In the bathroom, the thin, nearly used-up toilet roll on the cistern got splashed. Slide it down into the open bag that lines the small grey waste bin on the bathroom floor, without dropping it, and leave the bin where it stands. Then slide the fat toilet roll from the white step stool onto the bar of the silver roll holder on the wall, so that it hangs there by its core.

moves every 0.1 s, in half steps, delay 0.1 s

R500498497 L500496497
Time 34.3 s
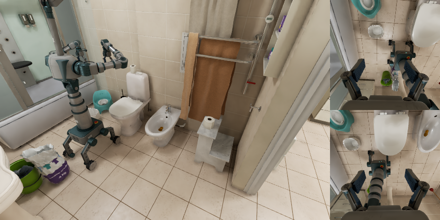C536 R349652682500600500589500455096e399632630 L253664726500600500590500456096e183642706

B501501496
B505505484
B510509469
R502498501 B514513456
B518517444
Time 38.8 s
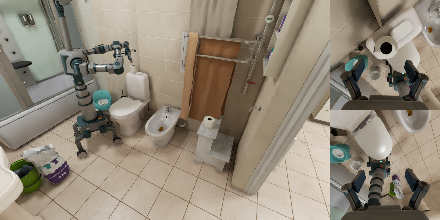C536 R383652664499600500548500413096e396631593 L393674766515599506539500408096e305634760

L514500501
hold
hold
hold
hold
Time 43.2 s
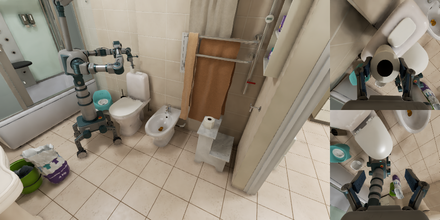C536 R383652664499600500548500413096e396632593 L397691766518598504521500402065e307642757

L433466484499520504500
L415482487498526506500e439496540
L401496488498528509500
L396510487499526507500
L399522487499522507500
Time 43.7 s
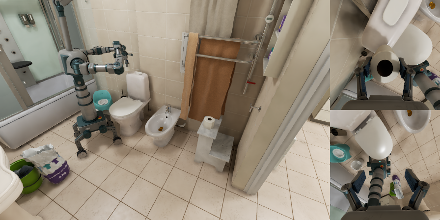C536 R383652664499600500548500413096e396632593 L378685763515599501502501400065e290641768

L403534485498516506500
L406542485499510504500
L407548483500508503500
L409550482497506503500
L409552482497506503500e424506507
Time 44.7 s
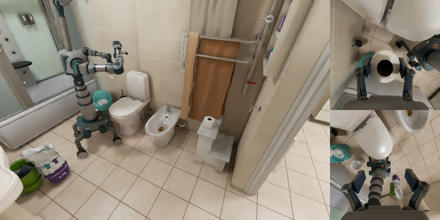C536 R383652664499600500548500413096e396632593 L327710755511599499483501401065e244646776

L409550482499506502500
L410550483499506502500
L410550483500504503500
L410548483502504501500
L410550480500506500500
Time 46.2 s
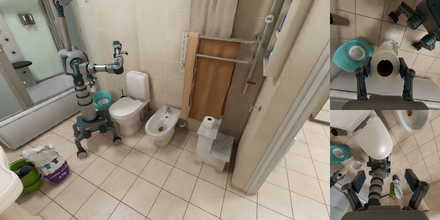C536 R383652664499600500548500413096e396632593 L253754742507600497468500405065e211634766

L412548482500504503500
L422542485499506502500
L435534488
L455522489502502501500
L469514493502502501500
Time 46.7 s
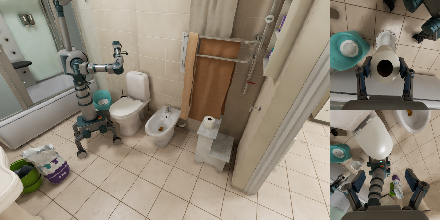C536 R383652664499600500548500413096e396632593 L231767738506600497464499407065e211640766

L485506496
hold
hold
hold
hold
hold
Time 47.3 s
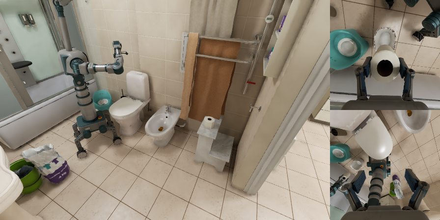C536 R383652664499600500548500413096e396632593 L227769737506600497463499407065e211641766

L501496498
hold
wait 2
R500500497 L498500499
R500506497e500508503 L498506499e504510501
R500516497e502518504 L498514499e503518503
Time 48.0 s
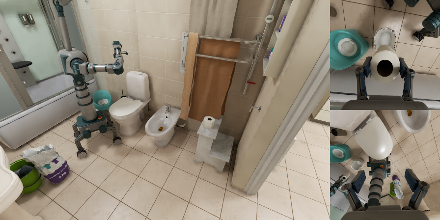C536 R383652664499600500548500413096e396632593 L228770737506600497463499407065e211642766

R500526497e506530505 L500524497e503528503
R500536497e508538506 L497532495e503536503
R500542497499500502500e508544506 L498538499e505542504
R498548499e509548505 L497546497e507548504
R498552499e509550502 L498550496500500500500e509554502
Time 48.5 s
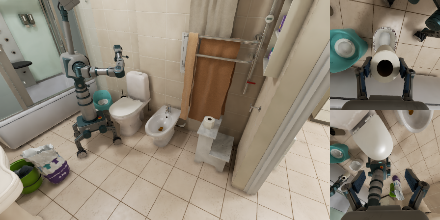C536 R383663664499600499548500413096e397641593 L227779737505600497463499407065e213650767

R500542497e509544502 L497540497e507544504
R500540497e510542503 L498538499e507542504
R500540497e511544506 L498538499502500501500e507542504
R500538497e511544506 L497536497e507540504
R500538497e509542505 L498536499500500500500e507540504
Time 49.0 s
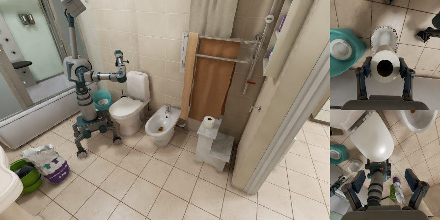C536 R383676664499600499548500413096e400653594 L227792737504600497463499407065e215663768

R500534497e509538505 L498532499e507536504
R500532497e509536505 L500532497e507536504
R500530497e511536506 L498528499e507534504
R500532497e511538506 L498530499e508534506
R500534497e511538506 L497532497e509538505
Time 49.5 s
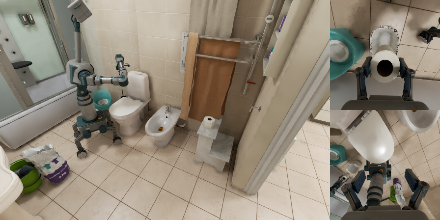C536 R383686664499600499548500413096e403663595 L226802737504600497463499407065e217673769

R500534497499500502500e511538506 L500534497e509538505
R498532496e511536506 L498530499e509536505
R498532496e511536506 L498528499e509534505
R498532499e511538506 L498530499e509536505
R498530499e512536507 L500530497e509534505
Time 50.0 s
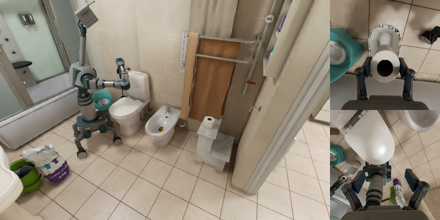C536 R383696664498600499549500413096e405673596 L226811737504600497463499407065e219683770

R500530497e513536506 L500532500e509536505
R500534497e513540506 L498534499e509540505
R500534497e512542507 L500534500e509540505
R498530499e512538507 L500530500e509534505
R497528497e512534507 L500528500e509534505
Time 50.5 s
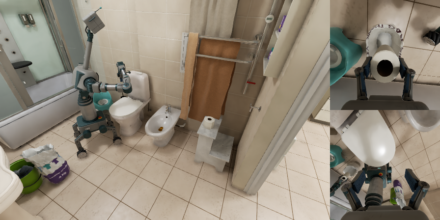C536 R383705664498600498548500412096e409684597 L226821737504600497463499407065e221693771

R497530497e513536506 L500530497e511536506
R500532497e513538506 L501532498e511538506
R500532497503500500500e513540506 L502534501e509538505
R498528496e514538509 L500530500e511536506
R498522496e514534514 L503524500501500498500e514532509
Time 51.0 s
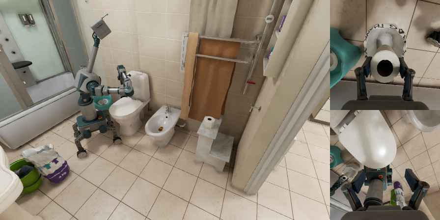C536 R383714664499600500548500413096e412693598 L227831737504600497463498407065e224704773

R498512499e510522513 L506516502e511522506
R498502499501500498500 L502508501501500498500
L502500501
hold
R500502497
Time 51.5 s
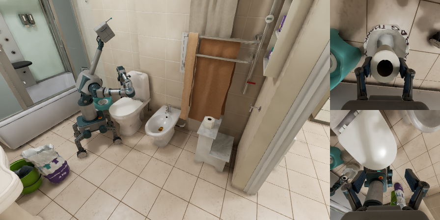C536 R382716664500600500548500413096e414697600 L228834737506600497463500407065e226708774

hold
hold
L497502497
L493512496
L491526495
L492538494
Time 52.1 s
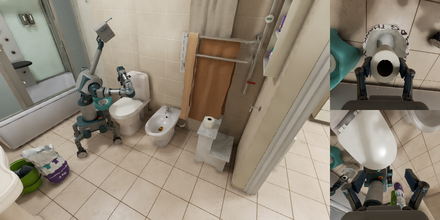C536 R382717664499600500548501413096e414697600 L227836737505600497463500407065e225710773

L494554495
L493566496502498501500
L495572496
L498572499
L500574500
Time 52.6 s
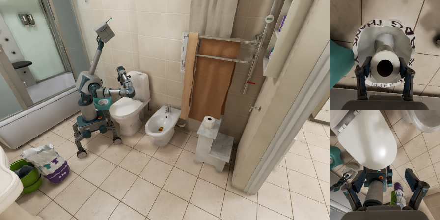C536 R382717664499600500548501413096e414697600 L226852736505600498464500407065e222724767

L498574499
L498570499
L500564500
L500558500
L500552500
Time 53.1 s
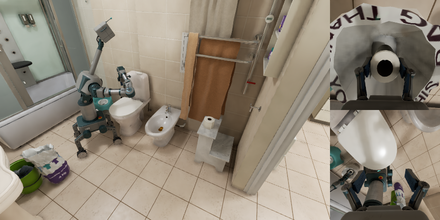C536 R382717664499600500548501413096e414697600 L226873736505600498464500407065e221741756

L500542500
L498532499
L498522499e508524484
L498514499e508518491
L500506500e507510495
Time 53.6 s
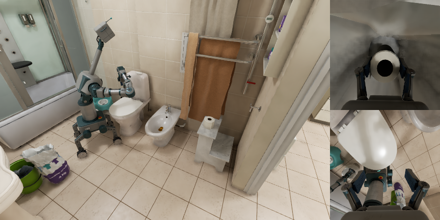C536 R382717664499600500548501413096e414697600 L226885736505600498464500407065e223751748

L500500500e504504498
Le503502500
hold
hold
L500500500
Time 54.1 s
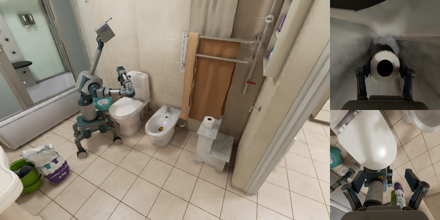C536 R382717664499600500548500413096e414697600 L226886736505600498464500407065e223752747

L500504500
L500508500501502498500
L500508500
L500508500
L498508499
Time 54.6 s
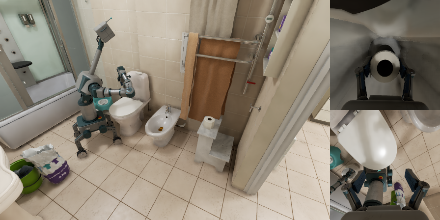C536 R382717664499600500548501413096e414697600 L226888736506600498463500407065e223754745

L501496498
hold
hold
hold
L497496500
hold
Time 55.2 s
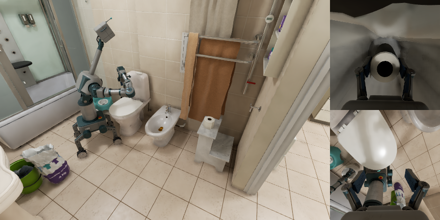C536 R382717664499600500548500413096e414697600 L226888736506600498463500407065e223754745

L498498499500500500522
L498498499
hold
hold
L500492500
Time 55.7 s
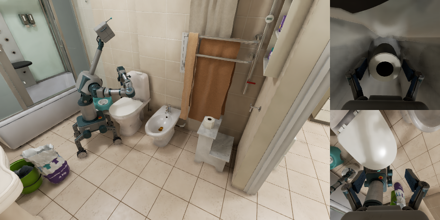C536 R382717664499600500548500413096e414697600 L226888736505600498463500407087e223754745

L500480500
L500464500
L497448500
L497430500
L498416499
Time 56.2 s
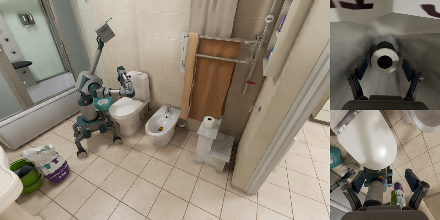C536 R382717664499600500548500413096e414697600 L226879736505600498463500407087e222748751

L498408499
L498404499
L500410500
L500426500
L500442500
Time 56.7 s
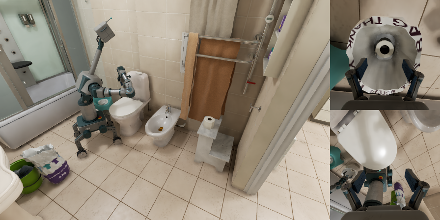C536 R382717664499600500548500413096e414697600 L226855736505600498463500407087e220728764

L501458498
L501476498
L500490500
L500496500
hold
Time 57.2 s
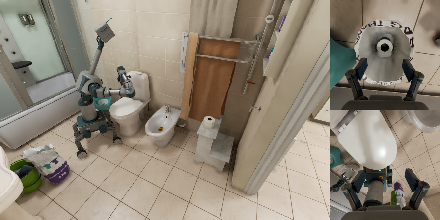C536 R382717664499600500548500413096e414697600 L226848736506600498463500407087e221720768

hold
R500490497 L502494501
R498474496501500498500e493482499 L506482502501500498500e493482496
R497458497e488464495 L507464504e483464489
R494446498501500498500e485454496 L502450501501500498500e480450489
R497446497e486456499 L498446499e481448492
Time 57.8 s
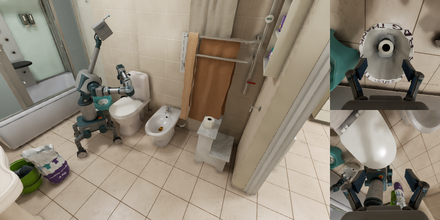C536 R382710663500600501548501413096e413693599 L227843737507600499463501407087e219716767

R501452498e487460497 L498450499e484452492
R501462498e487466494 L494458498e485460490
R500472497e486472491 L493466496499500502500e481466485
R501488498499500502500e489484494 L491478495e480478483
R501500498 L492492494499500502500e488492490
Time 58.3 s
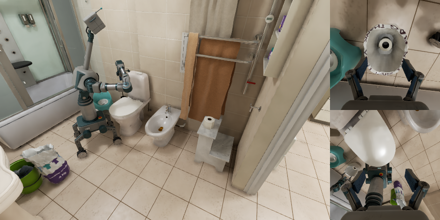C536 R382700663500600501548501413096e409681598 L227832737506600498463501407087e214703764

hold
hold
hold
hold
B499497501
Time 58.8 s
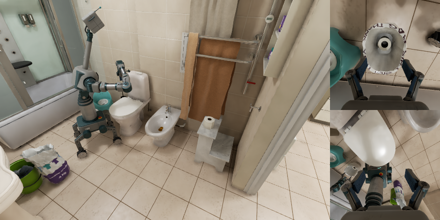C536 R382700664499600500548500413096e409681597 L226832736506600498463500407087e213702763

B498489504
B497479507
L500492497 B495468510
B493459513
B492452516
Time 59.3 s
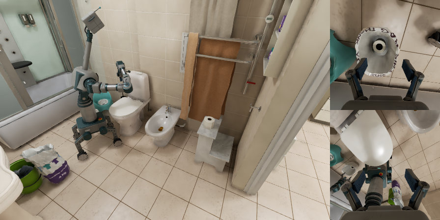C536 R385700657500600500551500414096e412681591 L227832725506600497465500406087e213702754

B491446518
B490441521
B489437522
B489434522
B489433522
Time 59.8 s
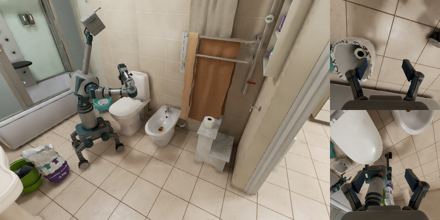C536 R395700634499600500557500418096e426681572 L232832691506600498472500404087e216702720

B489434522
B490437522
B491441520
B491446518
B492453516
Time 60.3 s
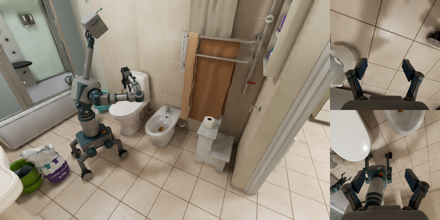C536 R408701612499600500563500423096e444681553 L241831655506600499480500402087e222702682

B493460514
B494469511
B496479507
B498489503
B500495500
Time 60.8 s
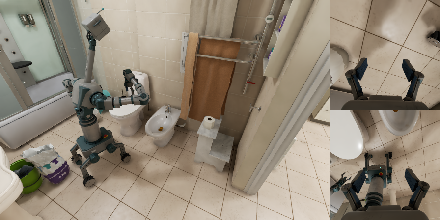C536 R415700600499600500567501425096e454681542 L246831637506600499484500401087e227702660

B502493498
B504486496
B506477494
B508469493
B509463491
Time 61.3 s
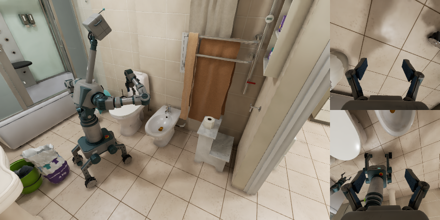C536 R421700596500600499565500424096e460681537 L253832634507600499483500401087e233702658

B511457489
B513452487
B514447486
B515443485
B516438483
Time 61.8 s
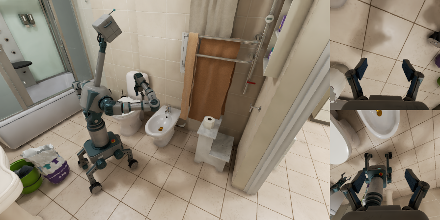C536 R446700575499600500562500421096e480681515 L280832621506600499478500402087e259702647

B516436482
B517433482
B517432482
B517431482
B517431482
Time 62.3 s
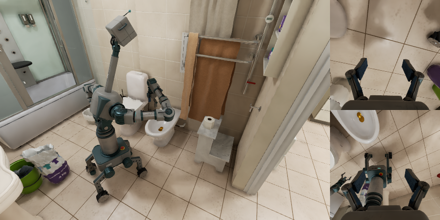C536 R478700544499600500556500417096e508681484 L316832602506600498472500404087e296702629

B517433482
B516435483
B516439484
B515442484
B513447486
